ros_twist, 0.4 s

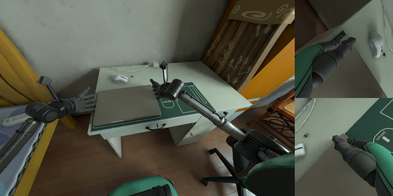R 571 -114 836, 43 73 -53, 58 -67 -45, 34, tips 68 87 86, 32 132 109, 6 141 114, -21 134 108, -47 113 94. L 567 127 844, 41 -88 -25, -59 -46 66, 34, tips 69 -88 87, 32 -133 108, 6 -141 114, -21 -134 108, -46 -113 94. Base. Head -13 36. Camera 177 -20 1220, 65 -18 -74, -22 -97 5

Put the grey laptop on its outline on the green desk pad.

right_twist: {linear: {x: 0.001, y: 0.001, z: -0.015}, angular: {x: 0.00, y: 0.00, z: 0.00}}
right_gripper: {position: 0.034}
right_thumb: {thumb_x: 0.000, thumb_y: 0.000, thumb_z: 0.000}
right_index: {index_x: 0.000, index_y: 0.000, index_z: 0.000}
right_middle: {middle_x: 0.000, middle_y: 0.000, middle_z: 0.000}
right_ring: {ring_x: 0.000, ring_y: 0.000, ring_z: 0.000}
right_little: {little_x: 0.000, little_y: 0.000, little_z: 0.000}
left_twist: {linear: {x: 0.000, y: 0.001, z: -0.014}, angular: {x: 0.00, y: 0.00, z: 0.00}}
left_gripper: {position: 0.034}
left_thumb: {thumb_x: 0.000, thumb_y: 0.000, thumb_z: 0.000}
left_index: {index_x: 0.000, index_y: 0.000, index_z: 0.000}
left_middle: {middle_x: 0.000, middle_y: 0.000, middle_z: 0.000}
left_ring: {ring_x: 0.000, ring_y: 0.000, ring_z: 0.000}
left_little: {little_x: 0.000, little_y: 0.000, little_z: 0.000}
cmd_vel: {linear: {x: 0.000, y: 0.000}, angular: {z: 0.000}}
head: {pan: 0.00, tilt: 0.00}
